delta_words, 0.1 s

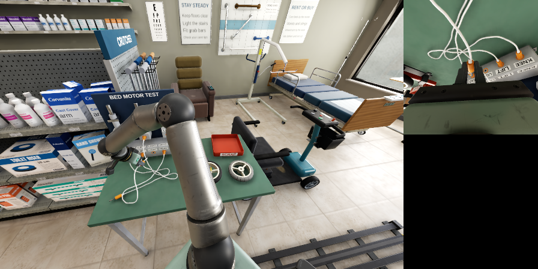R -330 577 477, 16 91 37, -92 0 39, 14. Base. Camera 705, 0 62 78, 100 0 0

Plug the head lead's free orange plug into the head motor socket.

R left 49 up 14 away 14 ccw 11 close 14 B500500500
